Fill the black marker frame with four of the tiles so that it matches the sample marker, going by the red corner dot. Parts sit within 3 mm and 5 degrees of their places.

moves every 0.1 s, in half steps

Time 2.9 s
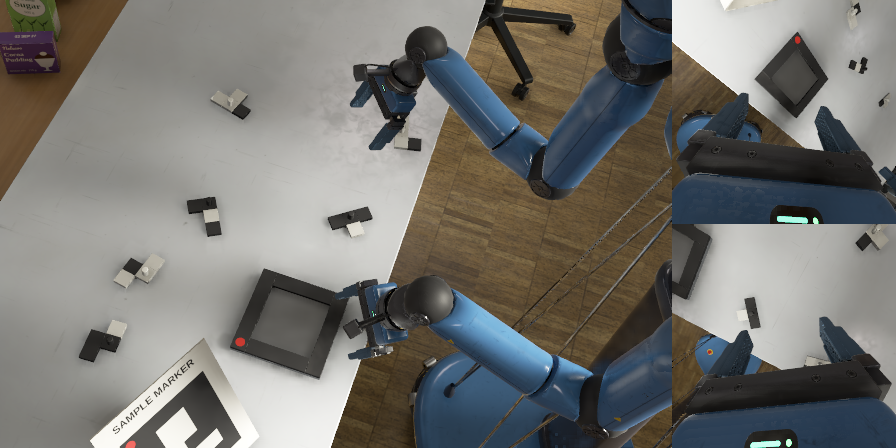C558 R545866536463593492465494593094e626835492 L536866428456587521476466591094e632835383

R500500500500500500460
R499502498498498501460 L499496496498500501500
R498506494497496503460 L498488488495500504500
R498516490496490506500 L495474476491498510500
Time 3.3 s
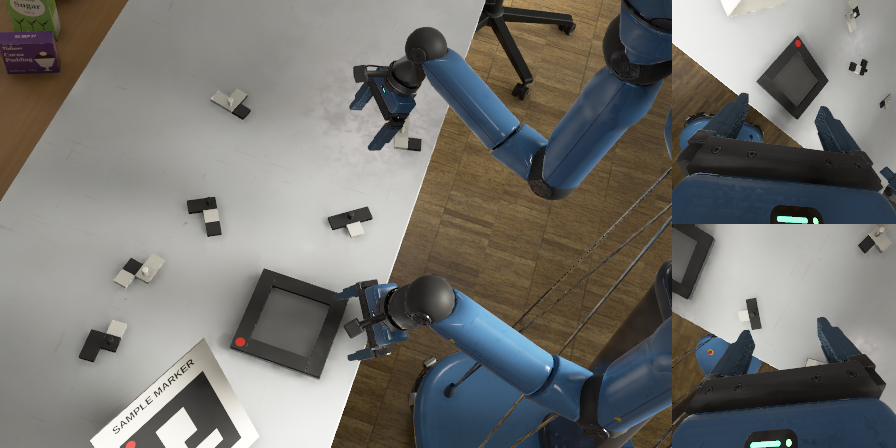C558 R545867535462592490463495593081e626835492 L536864426454587519476468592094e632835383

R498526484493484511460 L492462460486496514500
R496532478489480515466 L489450449481496518500
R494536472485478516500 L488440440478496521500
R495538470484476519500 L489434436474494522500
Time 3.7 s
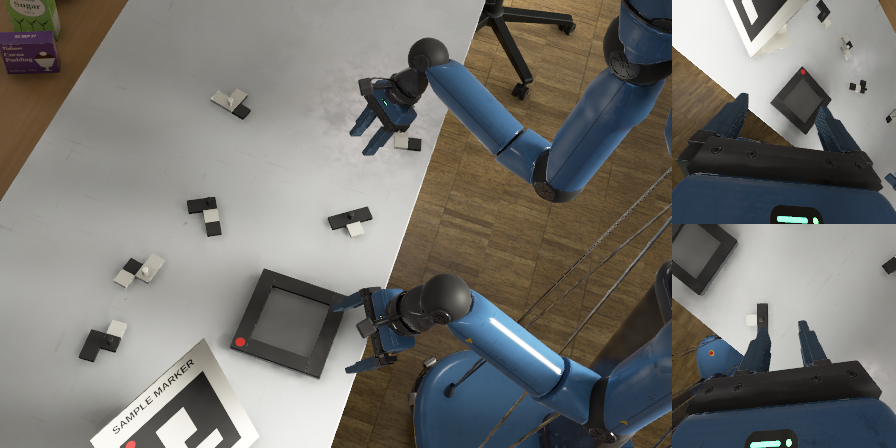C558 R544875530455586475449498586040e628836491 L533852414441581505477478595094e635836382

R495540470484476519500 L488432434474494521500
R497542469485476516500 L490430433473492519500
R497544469485474516500 L491426431475492518500
R500548466486472514500 L492424428480492516500
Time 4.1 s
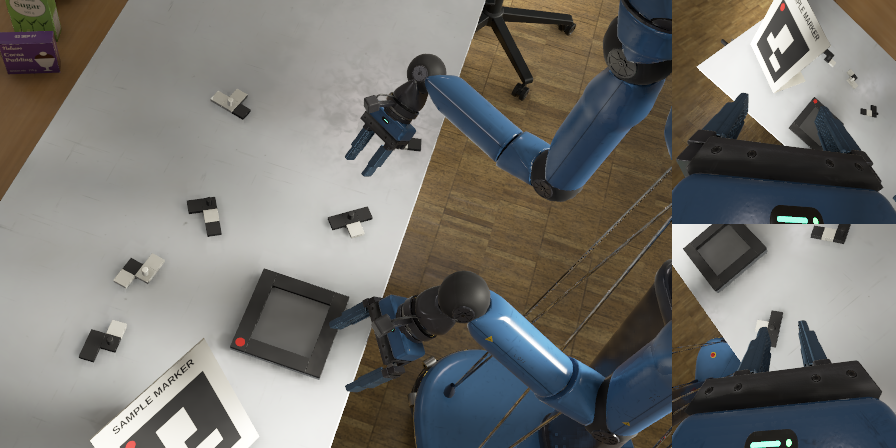C558 R543884523451575456433500574040e628836491 L531836399431571487475493596094e636836381

R501552463487470511500 L492424428483490513500
R502552465490470508500 L494428434486490509500
R501546470493472505500 L498438443491490505500
R500534478497480503500 L499454458494492502500
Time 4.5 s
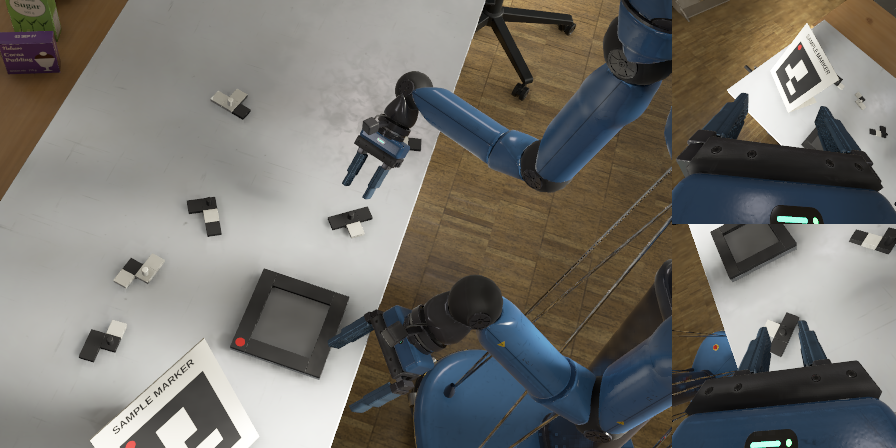C558 R543895515458569441419500558040e624835496 L530821385428565476468499595094e631835382

R500520487499488503500 L498470473496496501500
R500510494498492501500 L499482485
L502492493498498501500
R503500501500500500500 L502498499
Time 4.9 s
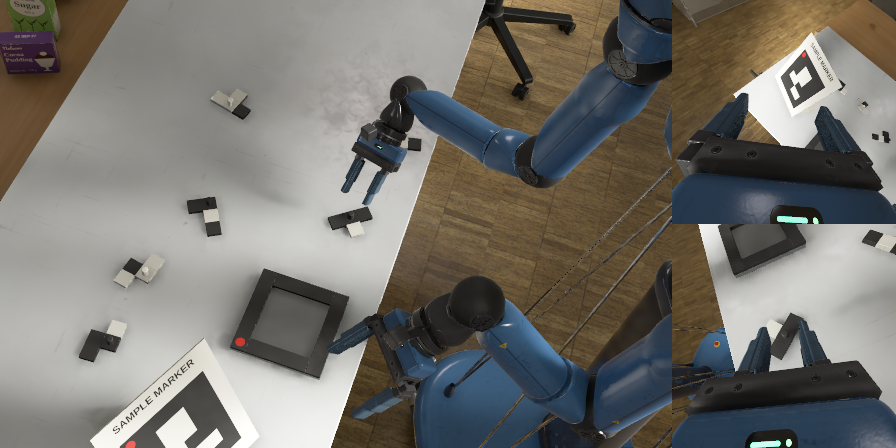C558 R543897514460568438416500554040e621834497 L530818382428564474467500594094e629835382

R501498502
hold
hold
R499508496
R497516493500500500496
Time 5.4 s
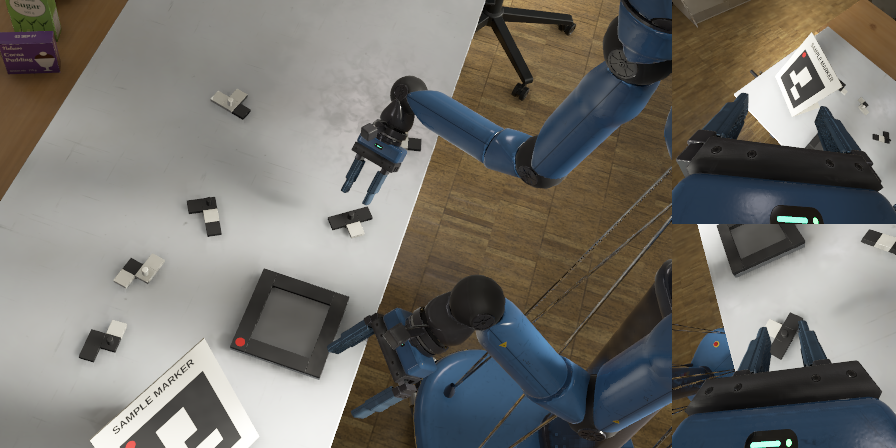C558 R543898514460568439416500555040e621834497 L530818383428564474467500594094e629835382

R495526487 L500500500
R494534483502500499492
R492534484
R493528488500500500488
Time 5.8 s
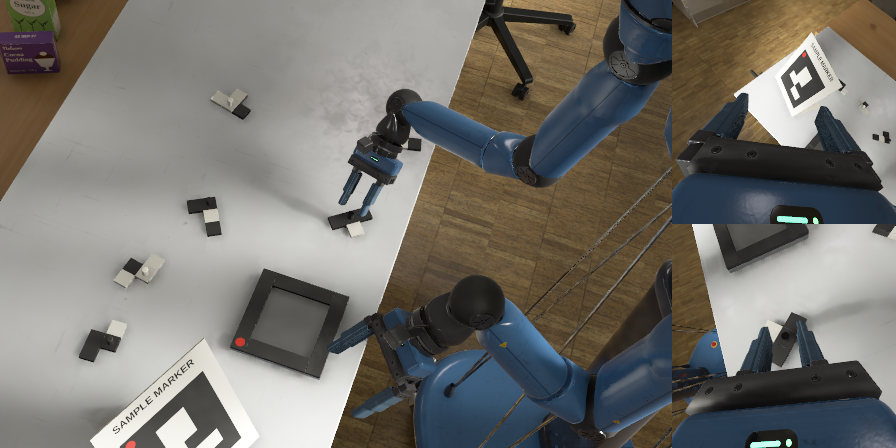C558 R541905511461569439416500554032e620834498 L530818383428564474467500594094e629835382

R495520491
R497514493
R499506496
hold
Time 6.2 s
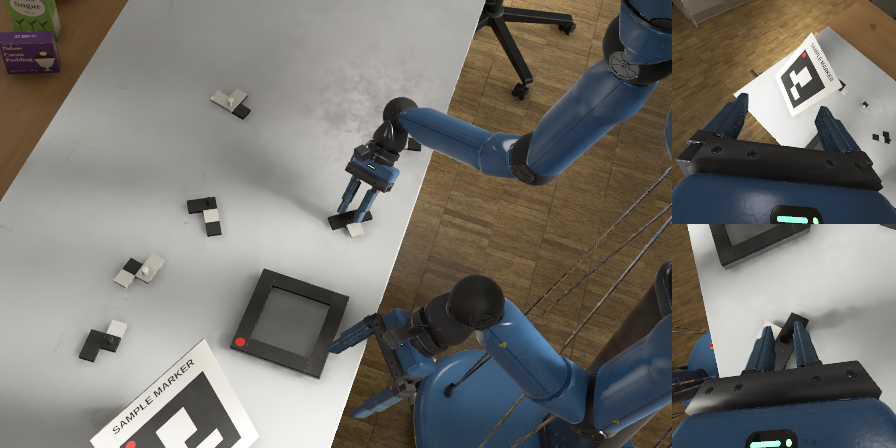C558 R541908509461568439416500554028e619834498 L530818383428564474467500594094e629835382

hold
R500500500500500500472
hold
hold
hold
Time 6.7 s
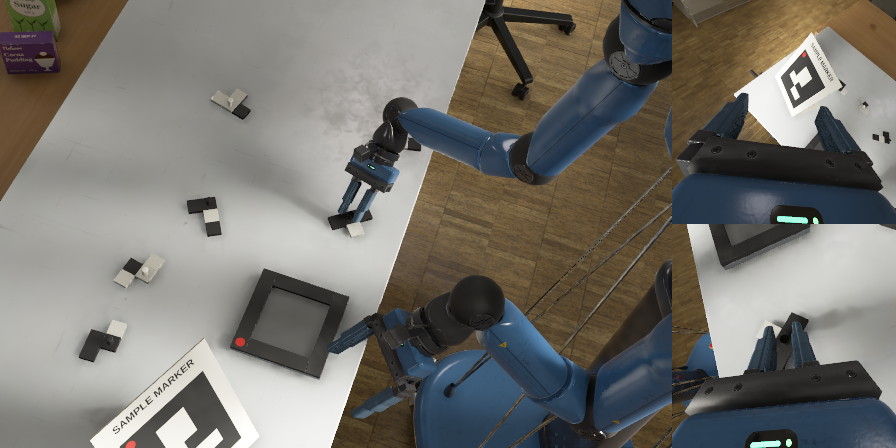C558 R540908509460568439416500554017e619834498 L530818383428564474467500594094e629835382

hold
hold
R500498500
R500490500
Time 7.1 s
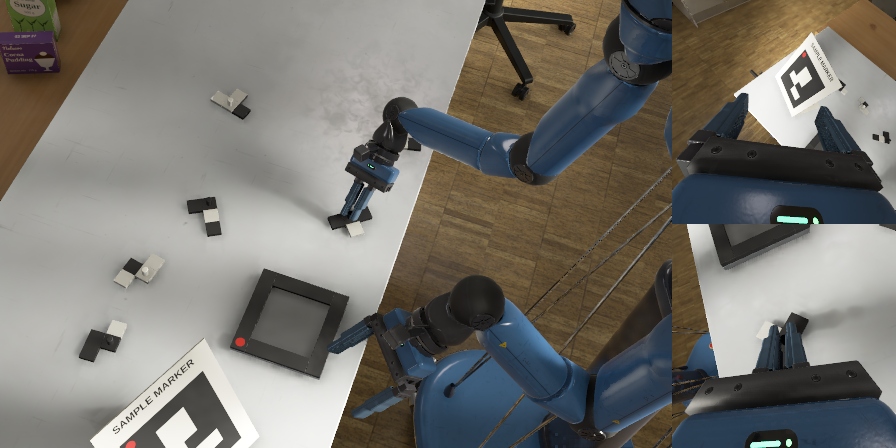C558 R540908509460568439416500554011e619834498 L530818383428564474467500594094e629835382

R502480499
R502464499
R502454499
R500460500
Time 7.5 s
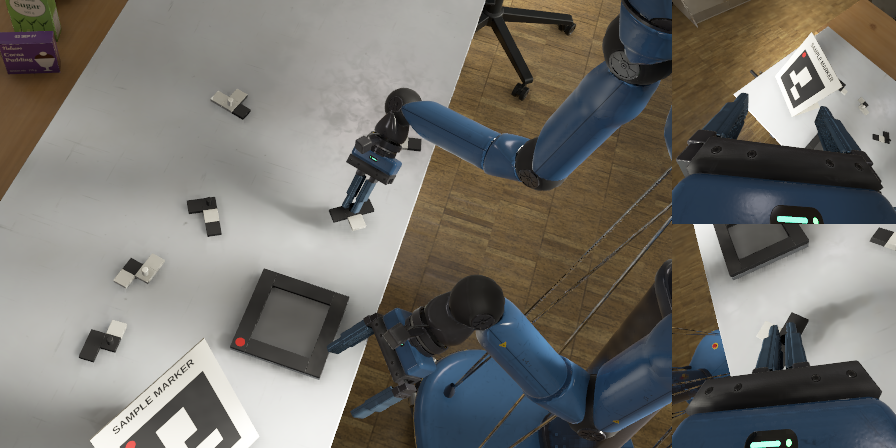C558 R541900509460569439416500555011e621835496 L530818383428564474467500594094e629835382

R500474500
R500488500
hold
hold
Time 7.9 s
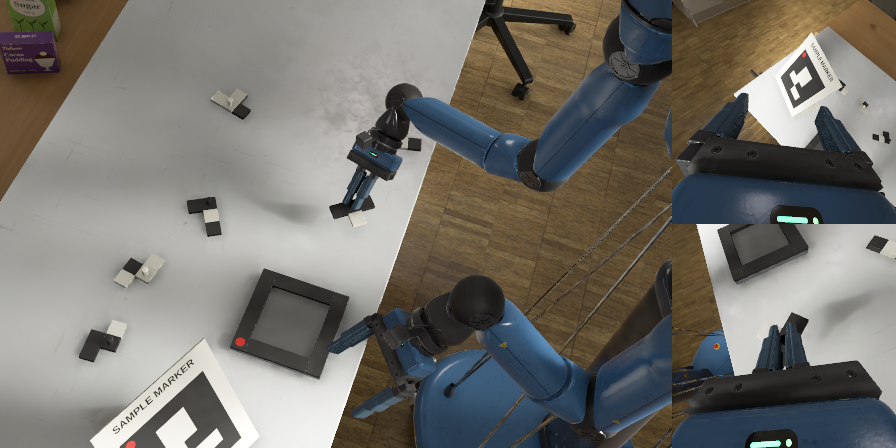C558 R541898509460568439416500554011e622835496 L530818383428564474467500594094e629835382

R495496493500502500500
R490494485500506500500
R482490475501510502500
R473484463501514502500
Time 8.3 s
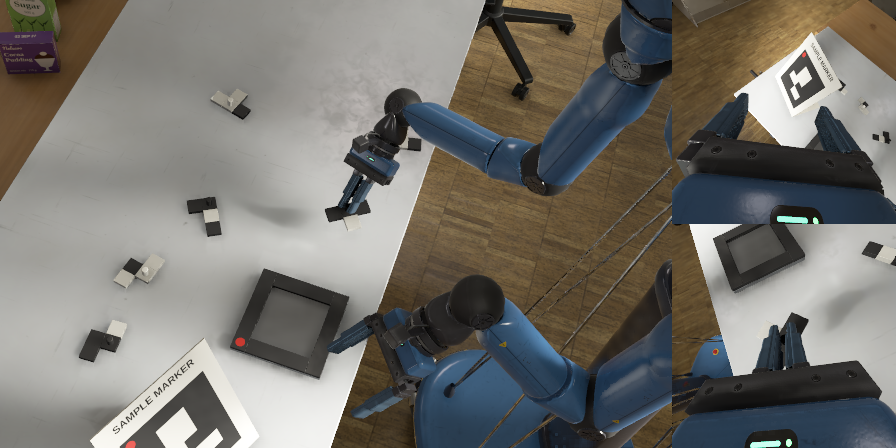C558 R537896505457569441419500559011e624835494 L530818383428564474466500594094e629835382

R463484446500520500500
R455486431500524500500
R449492421502530499500
R446496413502534499500
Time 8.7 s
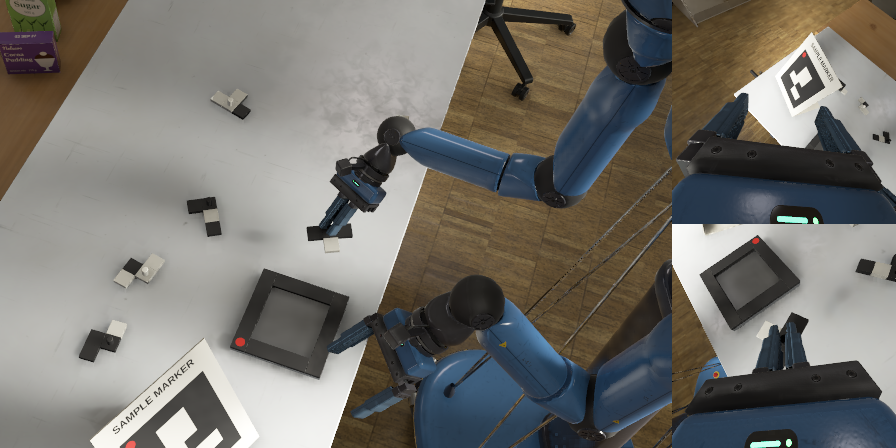C558 R527894490447570452433500574011e629836488 L530818383428564474466500594094e629835382

R445498410500534500500
R446500407498534501500
R448500408498534501500
R453504415499534503500
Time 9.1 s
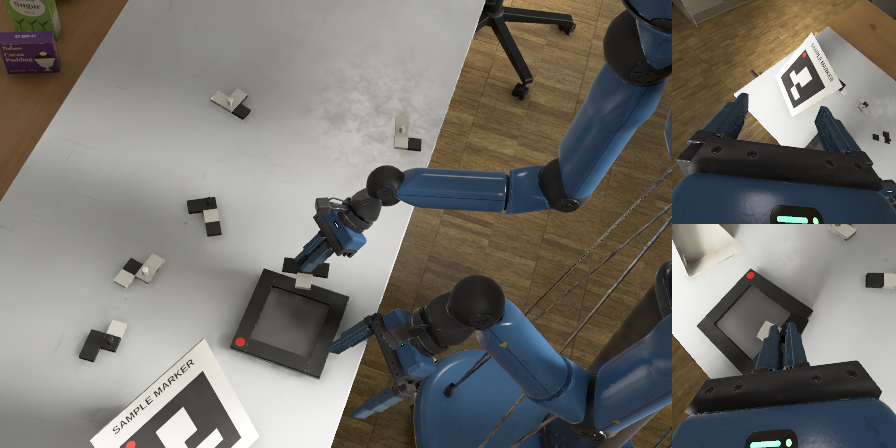C558 R515894470437570467454500589011e631836486 L530818383428564474466500594094e629835382

R461508431499530503500
R473516450499524503500
R486526473499516503500
R495534491501508502500
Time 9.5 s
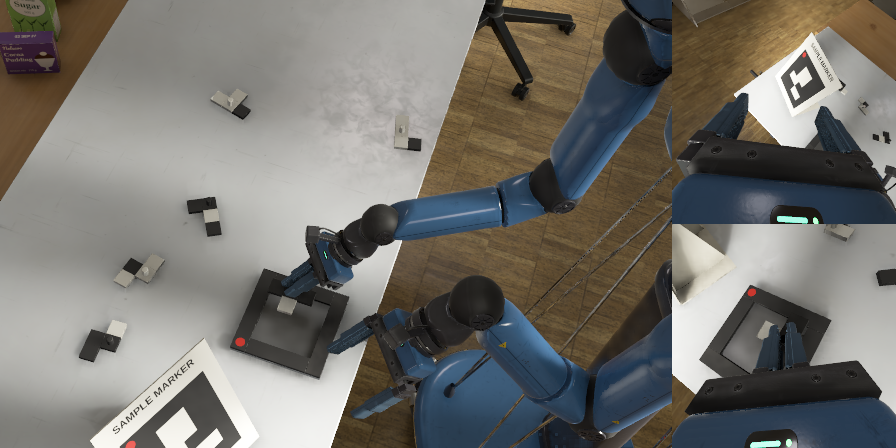C558 R510899461431568477468500595011e627836485 L530818382428564474467500594094e629835382

R501530502
R501518502
R500508500
hold
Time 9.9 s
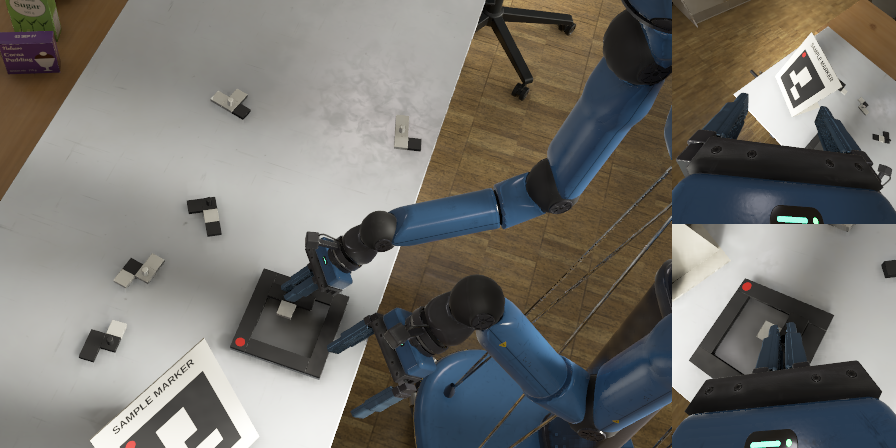C558 R510903461431569477469500595011e625836485 L530818383428564474467500594094e629835382

hold
hold
R501498502
hold
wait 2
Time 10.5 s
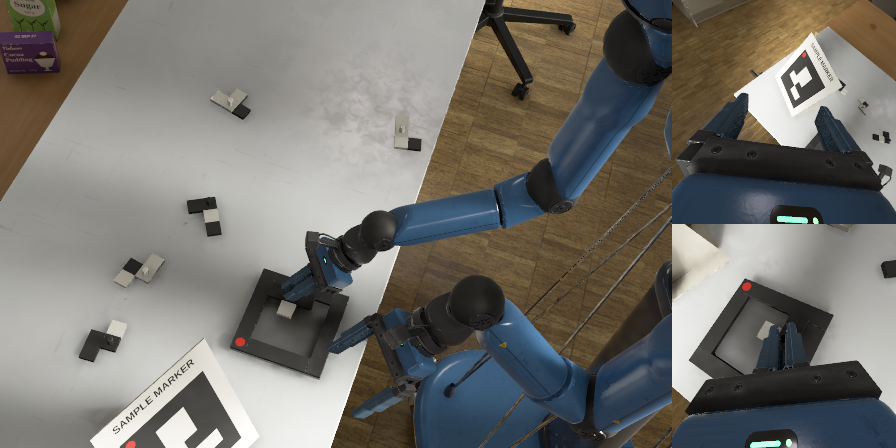C558 R510903461431569477469500595011e625836485 L530818383428564474467500594094e629835382

hold
R501502497
R501506497
R500508500
R499508503
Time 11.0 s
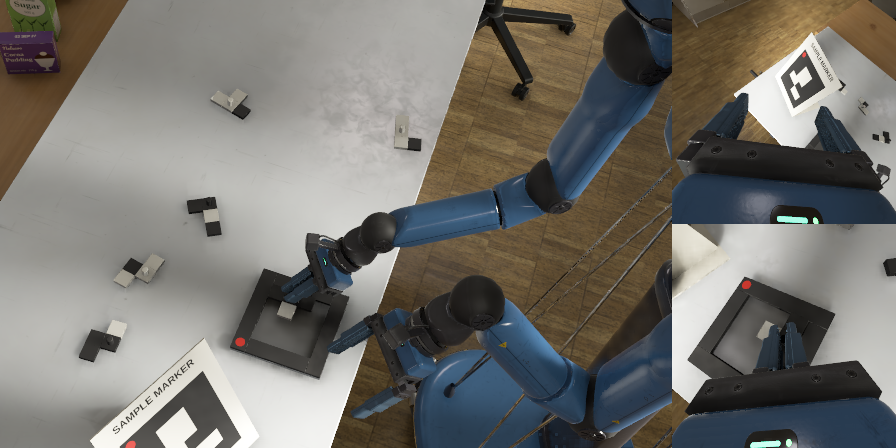C558 R510904461431569477469500595011e625835485 L530818383428564474467500594094e629835382

R501508502
R501508502
R501506502
hold
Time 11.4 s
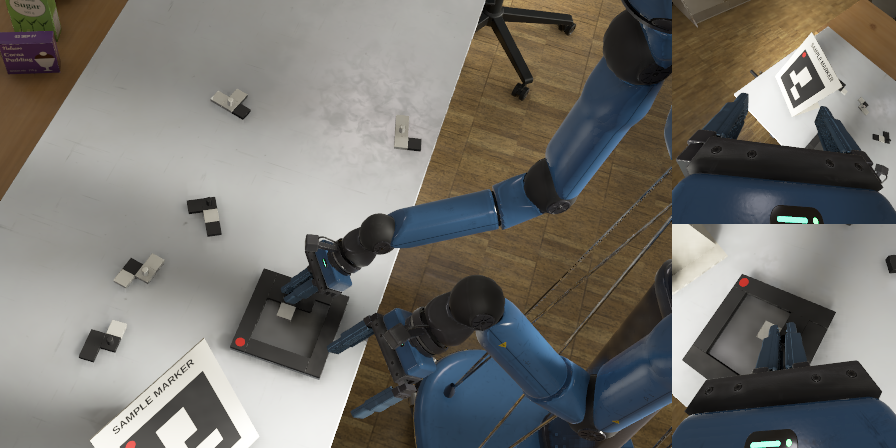C558 R510905461431569477469500595011e624835485 L530818383428564474467500594094e629835382

hold
hold
R501500502500500500510
hold
hold
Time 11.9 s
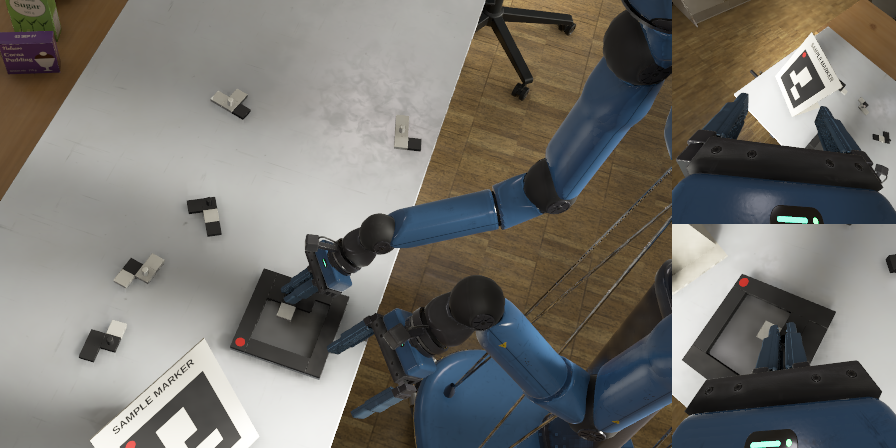C558 R510906461431568477469500595011e624835485 L530818382428564474467500594094e629835382

hold
hold
hold
hold
hold
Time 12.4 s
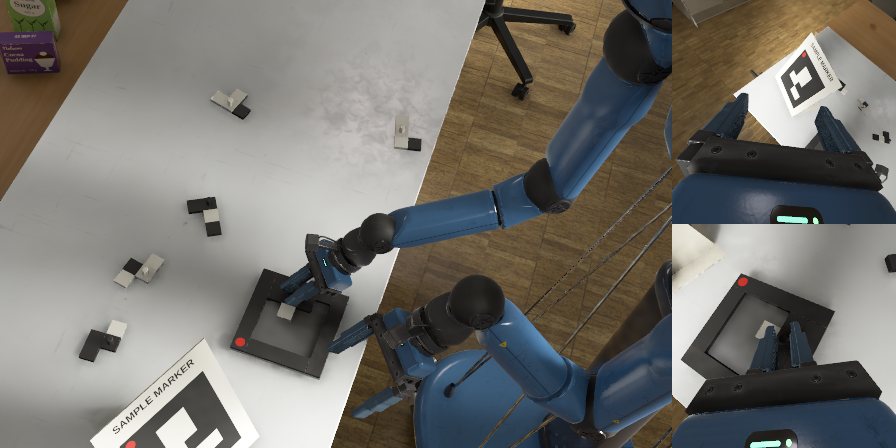C558 R510906461431569477469500595021e624835485 L530818383428564474467500594094e629835382

R504488500
R510474505
R512456510499498503500
R503444518497496503519
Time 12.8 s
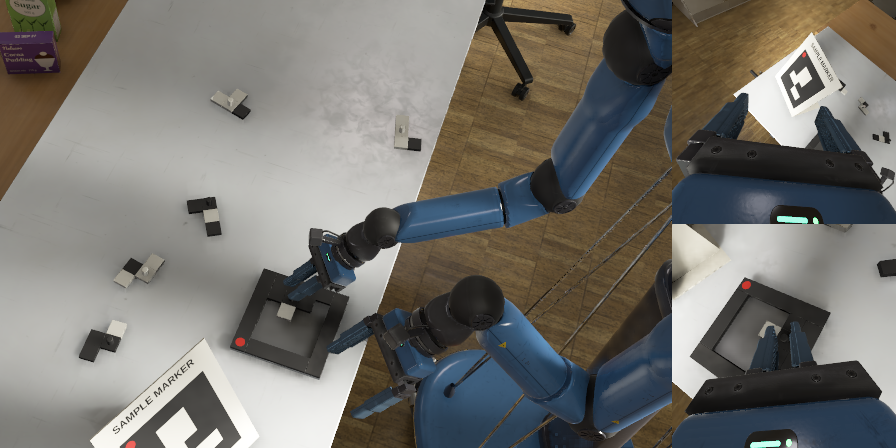C558 R512900462430568477468500595021e628836486 L530818383428564474467500594094e629835382

R468450535498496505500
R432466551498496507500
R413474558498496507500
R409474560498496507500
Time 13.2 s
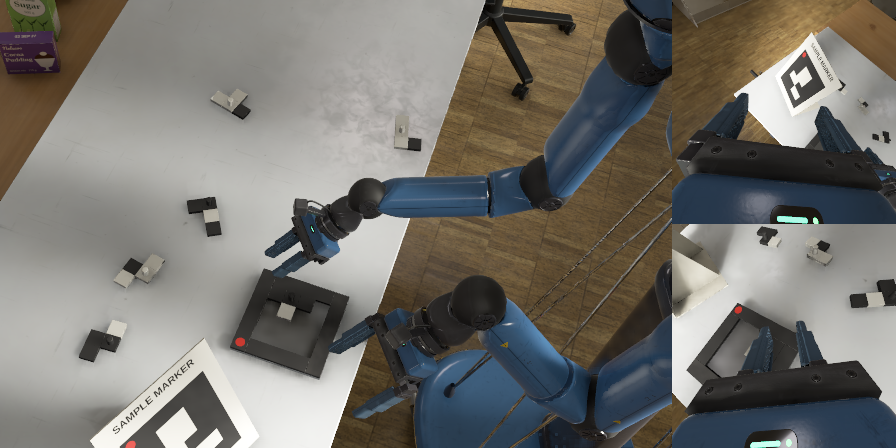C558 R500892472428564473465500594040e620835487 L531818383428564474467500594094e629835382

R412474561498494507500
R418474561498494505500
R427474557499494503500
R438476551499494503500
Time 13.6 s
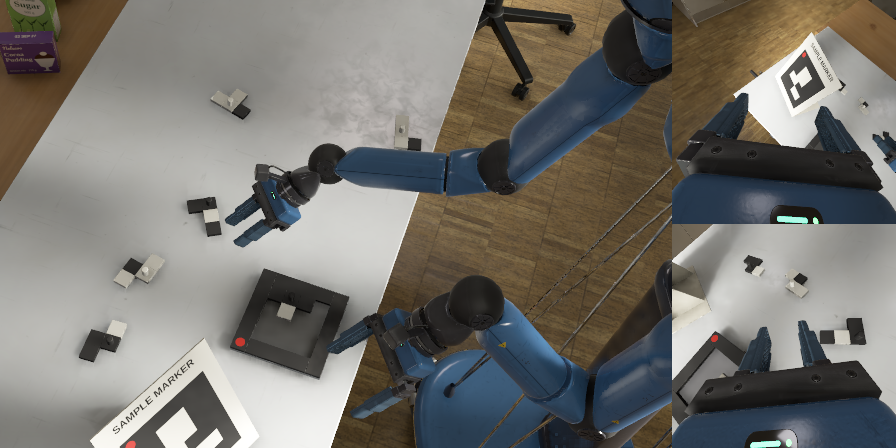C558 R482886485427561469460500592040e601830492 L530818383428564474467500594094e629835382

R456482536
R472490521500498500500
R486494509
hold
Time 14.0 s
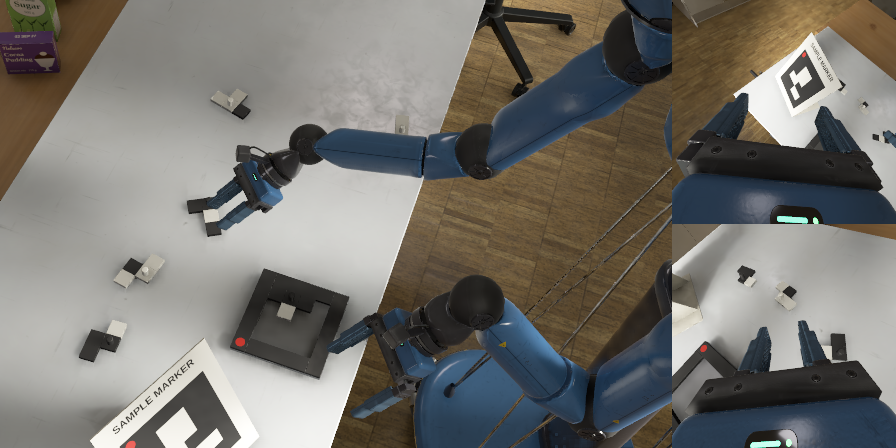C558 R474883491427560467458500591040e592826495 L530818383428564474467500594094e629835382

hold
hold
hold
hold
